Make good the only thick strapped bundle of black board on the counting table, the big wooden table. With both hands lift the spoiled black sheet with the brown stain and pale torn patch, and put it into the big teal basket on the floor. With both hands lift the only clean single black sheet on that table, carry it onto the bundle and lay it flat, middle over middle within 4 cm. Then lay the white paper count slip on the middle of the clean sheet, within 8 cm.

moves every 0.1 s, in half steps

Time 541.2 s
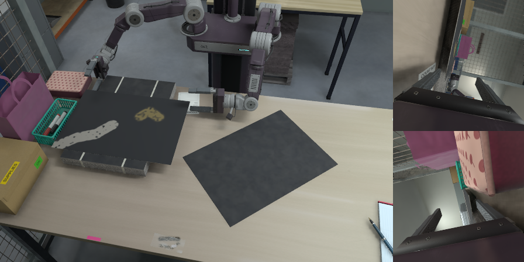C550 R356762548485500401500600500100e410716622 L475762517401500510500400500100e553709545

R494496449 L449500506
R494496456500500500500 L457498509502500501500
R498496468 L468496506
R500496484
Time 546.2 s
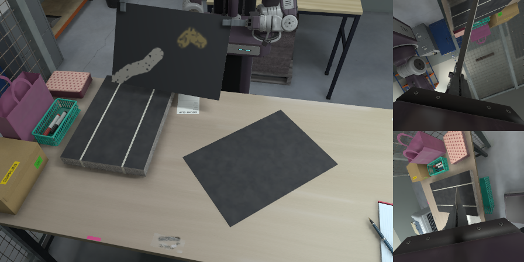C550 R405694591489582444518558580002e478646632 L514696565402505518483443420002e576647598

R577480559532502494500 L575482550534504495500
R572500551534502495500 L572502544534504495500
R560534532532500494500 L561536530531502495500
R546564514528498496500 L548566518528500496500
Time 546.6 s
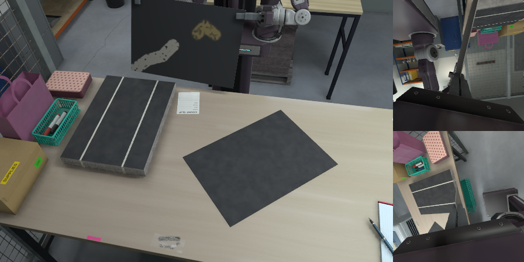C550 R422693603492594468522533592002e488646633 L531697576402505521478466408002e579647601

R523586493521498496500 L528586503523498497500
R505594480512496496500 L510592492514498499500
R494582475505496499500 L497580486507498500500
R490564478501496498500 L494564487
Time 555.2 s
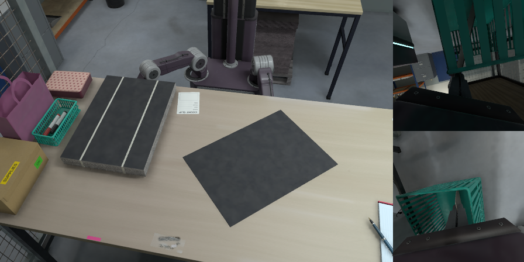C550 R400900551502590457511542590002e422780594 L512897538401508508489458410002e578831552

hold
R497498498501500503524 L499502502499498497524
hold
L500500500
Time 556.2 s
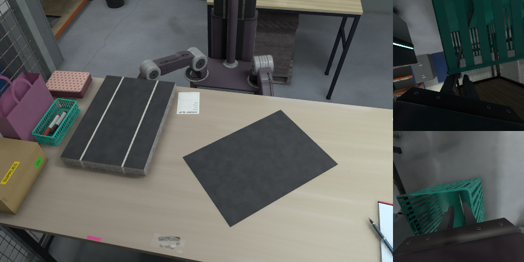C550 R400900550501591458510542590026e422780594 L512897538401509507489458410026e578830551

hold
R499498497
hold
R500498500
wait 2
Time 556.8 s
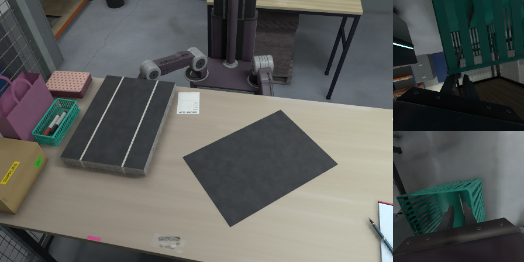C550 R400900550501591458510542590026e422780594 L512897538401509507489458410026e578830551

R501480510 L520498498
R502458520 L544496497
R500432531 L571492494
R508422537 L585490496
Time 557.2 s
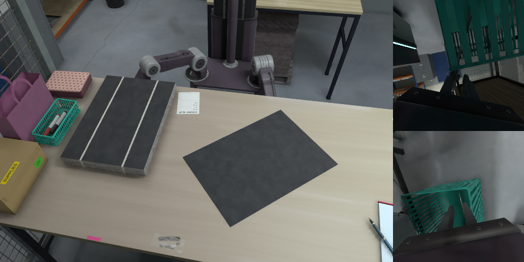C550 R400892554501590457510542590026e422773597 L520897538401509507490458410026e584830552

R541442537499494490500 L575496508500504500500
R576476530498488480500 L555504522499506497500
R599504523498484476500 L533512527498506496500
R605514520498484476500 L520514521496504495500
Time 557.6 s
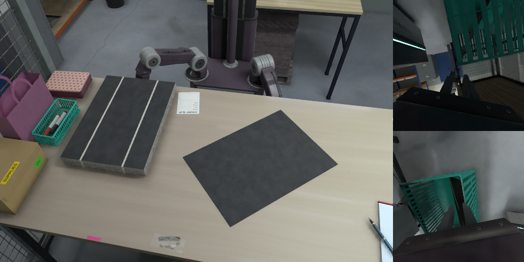C550 R412885560513589457508542590026e424765600 L532897541401511510487457410026e593830555

R607518521498484476500 L517518510493502493500
R606520523498482476500 L520520503492502490500
R605524520497482477500 L521524504492500490500
R603530516497482477500 L522526511492500490500
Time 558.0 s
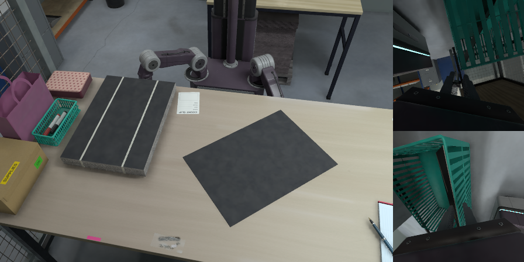C550 R434890564532585459504542591026e423769599 L536902543402517510484454413026e596830556

R600534509496484479500 L519528523494502491500
R596534507498486480500 L517528534496504491500
R584526504497488482500 L513526536498504492500
R566518503497490486500 L507522530499504495500
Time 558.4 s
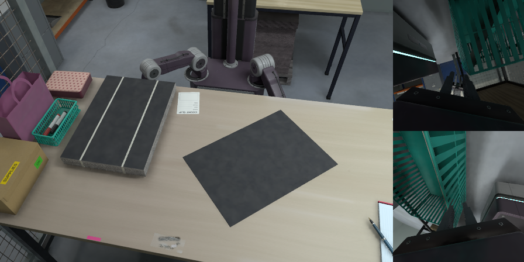C550 R452896566546580462501543590026e423780593 L540907548403522510480452415026e599831557

R547512503496494491500 L503518523
R536506503499496495500 L502512515498502496500
R520502503499498497500 L502506508
hold
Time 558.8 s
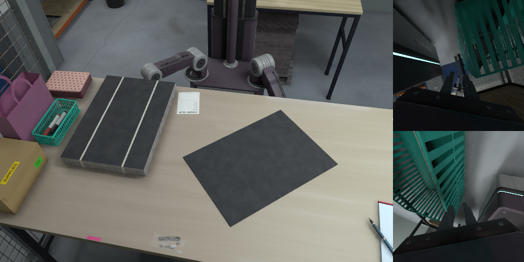C550 R462899566553576462500544590026e424783591 L540911552404525511477452415026e599832558

hold
hold
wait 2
L498498499
hold
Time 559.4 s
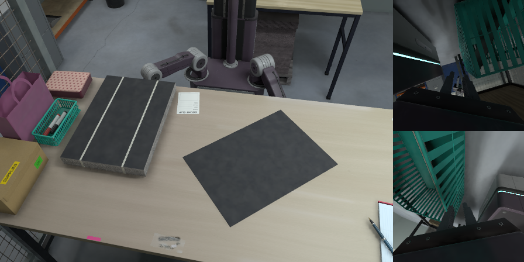C550 R462899567553576462500544590026e423784591 L540911552404525512477452415026e599832558

hold
L500500500
hold
hold
R499496502 L500496500
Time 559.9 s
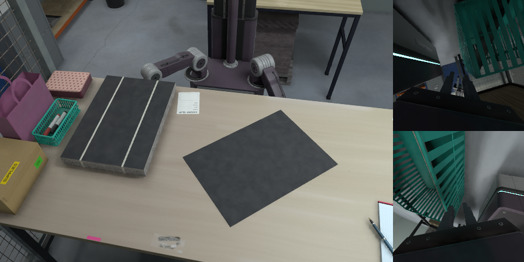C550 R462899567553576462500544590026e423784591 L540911552404525512477452415026e599832558

R499490502e499492502 L500490500e500492500
R500482500e500484500 L502480501e499484502
R500472500e500474500 L502472501e499474502
R500464500e500466500 L499464502e499466502
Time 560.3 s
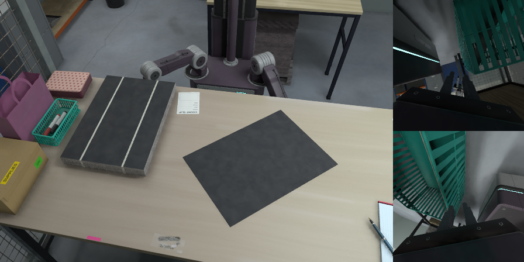C550 R461894567553576462500544590026e423780591 L540906552404525512477452415026e599828558

R500454500e500458500 L499456502e498458499
R500448500e500450500 L500446500e500448496
R502442501e502444501 L500440500e502440492
R502444501e502446501 L500444500e501444494
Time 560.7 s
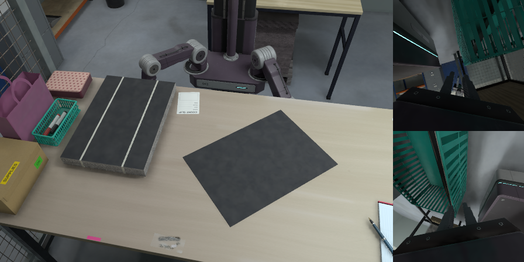C550 R462883566553576462500544590026e424769591 L540895552404525511477452415026e599817557

R502450501e500454500 L501452503e501454498
R500456500e499458502 L502456501e500458500
R499458502e499460502 L500458500e499462502
R499456502e499460502 L500456500e499460502
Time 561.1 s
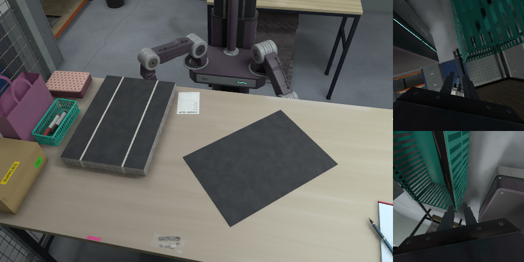C550 R461874567553576462500544590026e424760591 L540886552404525512477452415026e600808557

R500454500e500456500 L500454500e499458502
R502454501e500456500 L502454501e500456500
R502456501e500458500 L501456503e500458500
R500456500e500458500 L500456500e500458500
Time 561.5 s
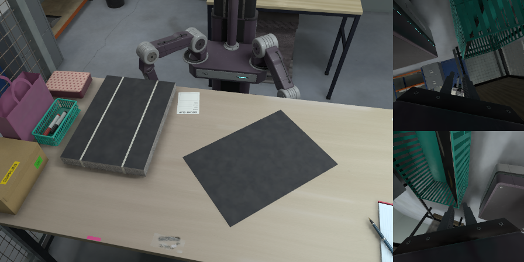C550 R462866567553576462500544590026e424750591 L540878552404525512477452415026e600798557

R500454500e500456500 L500454500e498456499
R500452500e500456500 L500452500e500456500
R501454503e499456502 L502454501e500456500
R501454503e499458502 L502456501e500458500
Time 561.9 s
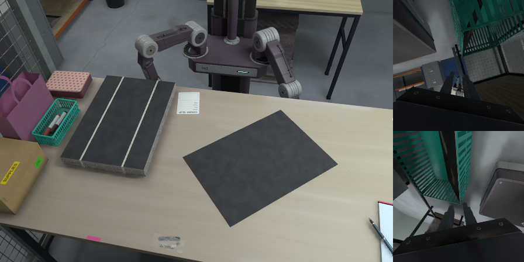C550 R461855567553576462500544590026e424741591 L540867552404525512477452415026e600789557

R502456501e500458500 L499456502e500458500
R500458500e500460500 L499456502e497460501
R500454500e500456500 L500454500e500456500
R500454500e500456500 L502454501e500458500
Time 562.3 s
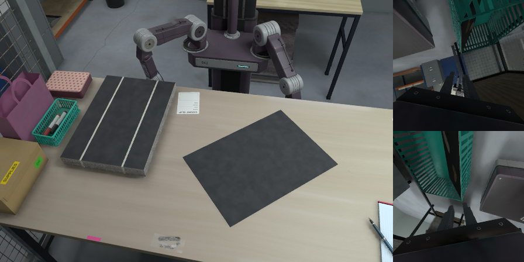C550 R461845566553576462500544590026e424731591 L540858552404525512477452415026e600780557

R502456501e500458500 L502456501e499458502
R501456503e499458502 L499456502e499458502
R499456502e499458502 L499456502e497460501
R500462500e498464499 L499462502e497466505
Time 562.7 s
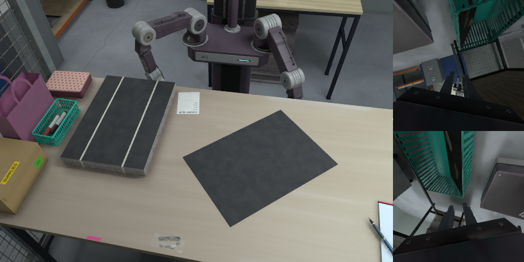C550 R461837566553576462500544590026e423722591 L540849552404525512477452416026e599770557

R502472501e498474499 L502472501e496478507
R502484501 L502484501e498486503
R499492502 L500492500
hold
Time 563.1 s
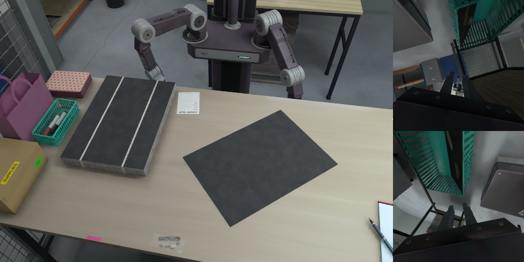C550 R461834567553576462500544590026e423719591 L540846552404525512477452415026e599767558

R500496500
hold
hold
hold
R504498500497498498518 L520488505496502502540
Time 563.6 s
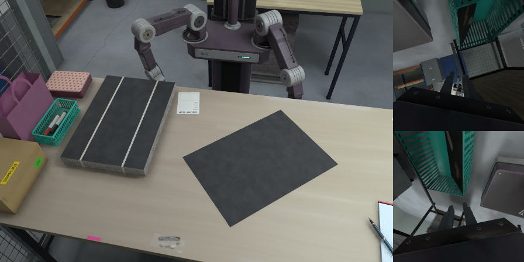C550 R462834566553576462500545590026e423718591 L540846552404525512477452416026e599767558

R512500500493496496500 L545476511492504505540
R519500500491496495500 L569460517489504507540
R526500500488494493500 L584450523486506508540
R529500499486494492500 L592444526485506509521
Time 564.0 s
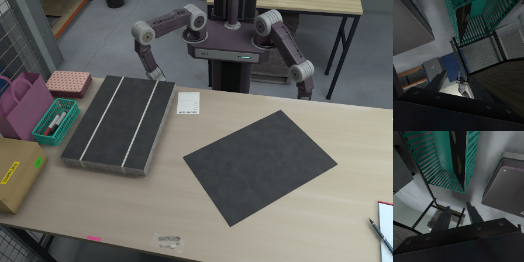C550 R466834566558570459499551586044e423722591 L556837556403522512477443421079e609762561

R530498497486494492500 L594442527483508508500
R528498496486494492500 L591438528482508506500
R531498495486494492500 L588434525484510504500
R531496495484494492500 L586430520482510503500
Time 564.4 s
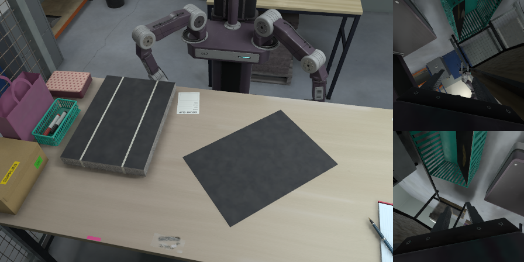C550 R472834565564562455499559581044e422728591 L575825561403521514476433430080e622753567

R534494495484492492500 L584426516483510501500
R536494494484492492500 L578420510481510500500
R537494492484492492500 L573416503480510497500
R539492493482492491500 L565412493479512496500
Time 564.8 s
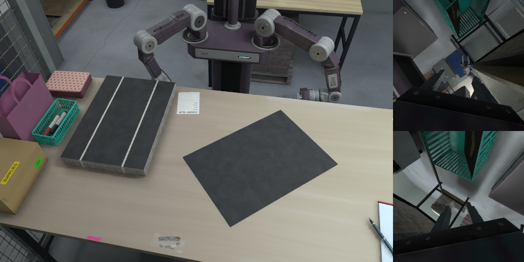C550 R480833564570553452497569573044e423734590 L591808562405525516470424442080e630738570

R541490495482492491500 L557408483478512494500
R545488495482492491500 L547406473476514493500
R547486496482490491500 L537404462476514490500
R549484497480490490500 L525406452474516489500
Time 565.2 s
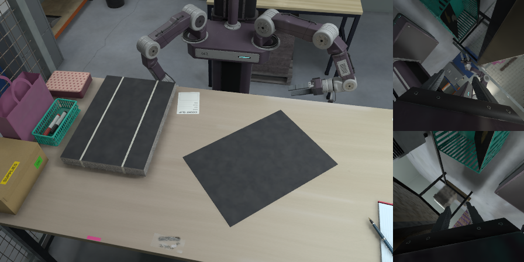C550 R489831563576543451498577564044e426740587 L600791557408534520461419457080e630721569

R550480498480490490500 L515408446472518488500
R556478501480488490500 L501414437472520485500
R559474503478488489500 L491422431468520483500
R560470506477488488500 L478432421467522482500
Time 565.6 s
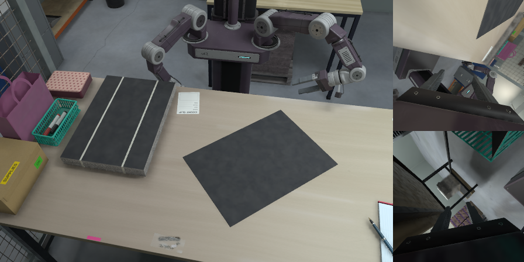C550 R500827562582531452498585552044e432745583 L601774544416549524447418480080e621705565

R559466510478488489500 L470444416466522479500
R557464514478488489500 L461460410465522476500
R554462515478488489500 L456476407465522476500
R550462514480490490500 L451490404465520476500
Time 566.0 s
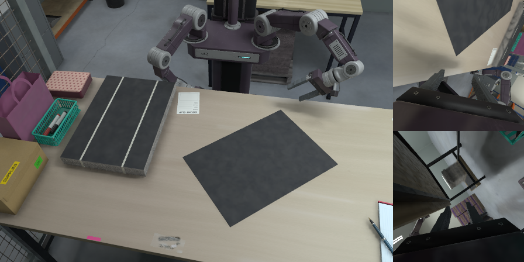C550 R514819565589516457501593537044e439748578 L593765523432570522431429514080e609697560

R544462513482490491500 L450500401465518474500
R538462511484492492500 L450506401465518474500
R534462509485492493500 L447512402464516475500
R532464505487492494500 L446516401462514477500
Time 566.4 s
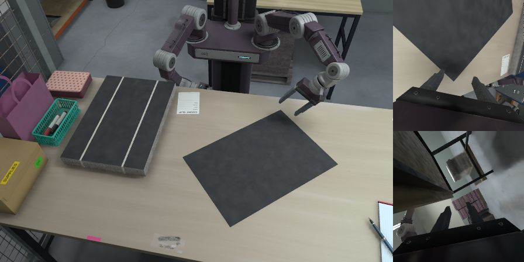C550 R522811567592507461504596526044e446748573 L582767502449586511423450539080e597696554

R530464504487492494500 L446516401464514478500
R531462503488492497500 L442516403463512480500
R532460498488492497500 L439516404463512480500
R534454498488490497500 L435514406462512481500
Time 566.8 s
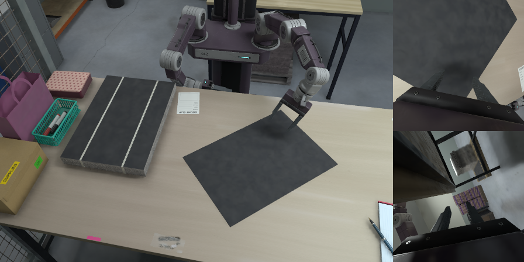C550 R529803567594502467505598518044e454744567 L570770481463593493422474557080e586699549

R538448495487490499500 L430516411463512484500
R548438490485488502500 L431520418463510487500
R555430487484488504500 L434524427467510489500
R553432490486488503500 L454524448475506492500
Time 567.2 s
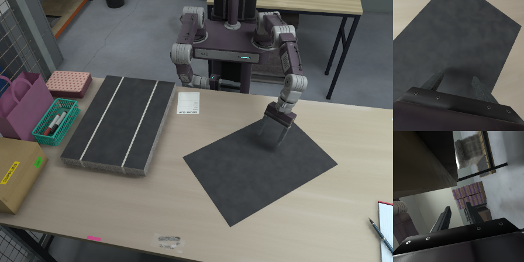C550 R540790565597501475501600508044e468731562 L556775465471592474426495567080e575703546

R545442492490490501500 L473522472484504495500
R533458497493494500500 L488518488
R522470499495496501500 L498514496496500500500
R510482499496498500500 L500508500
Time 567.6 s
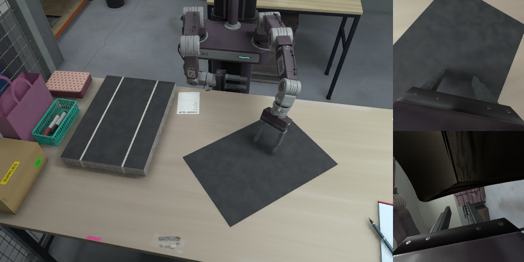C550 R546782564598501479499600503044e478720561 L554778462472591470426500568080e573705545

hold
R499498502
hold
hold
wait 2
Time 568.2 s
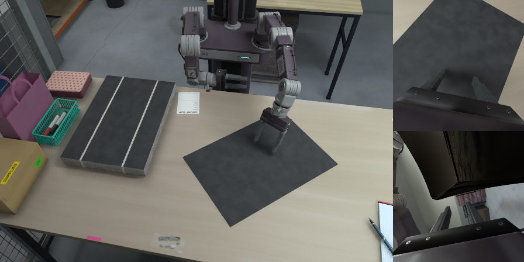C550 R546782564598500480500600502044e479720561 L554779462472591470426500567080e573704545

L500498504
hold
hold
hold
L498500503
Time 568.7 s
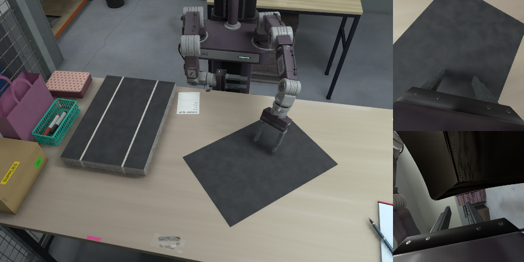C550 R546782564598500480500600503044e479720561 L554779462472591470426500567080e573704546

L498504503
L499508502
L499510502
L501510503
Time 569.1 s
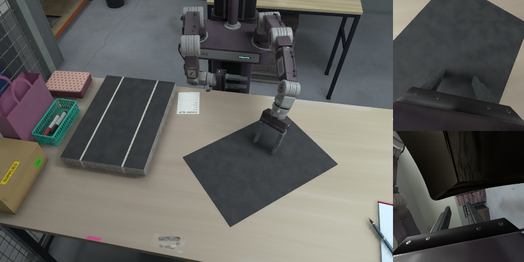C550 R546782564598500480500600503044e479720561 L554781462472591470426500567080e573705545

L501510503
L501510503
L499498502
hold
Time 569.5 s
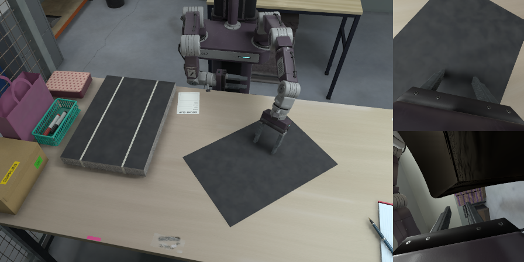C550 R546781564598500480500600502044e479720561 L554782462472591469426500567080e573705545

L499498502
hold
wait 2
L499504502
L502510504
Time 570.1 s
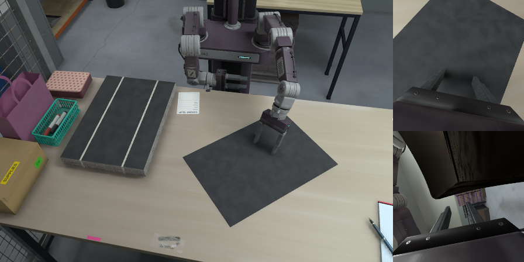C550 R546781564598500480500600502044e479720561 L554782462472591469426500567079e573705545

L516510517
L532510531
L552510546
L563510555
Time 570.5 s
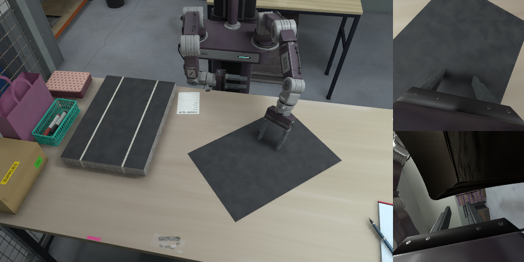C550 R546782564598500480500600502044e479720561 L561782468472591468426500567080e576698548

L568510561
L568510561
L568512561
L567512560
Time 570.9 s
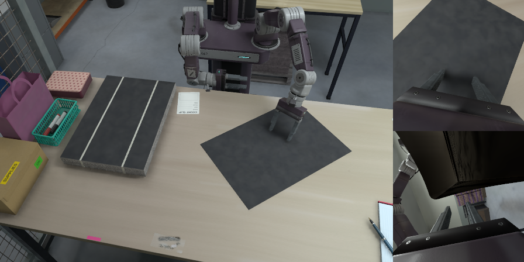C550 R546781564598500480500600502044e479720561 L574782480471590468426500567080e583688554

L568512561
L568512561
L568512561
L567512560
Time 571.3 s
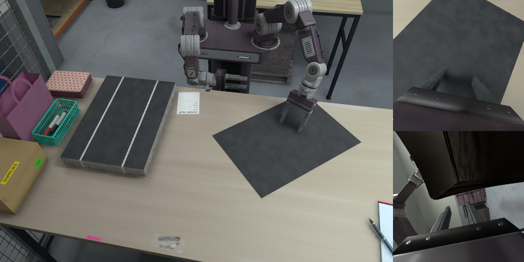C550 R546781564598500480500600502044e479720561 L586782490471590468426500567080e590683561

L567512560
L568512561
L568512561
L568512558
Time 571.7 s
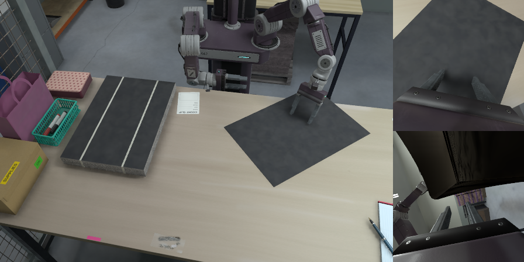C550 R546781564598500480500600502044e479720561 L601782503471590468426500567080e597679567

L567512560
L567512560
L567512560
L566512557
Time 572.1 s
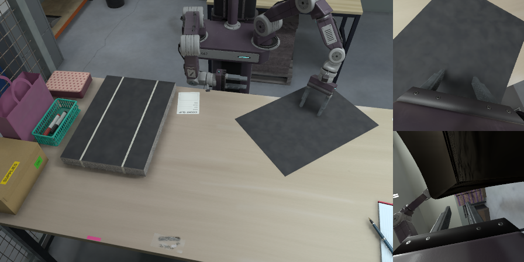C550 R546781564598500480500600502044e479720561 L615782515471590469426500568080e604678573

L559512550
L546512540
L526512523
L510512511
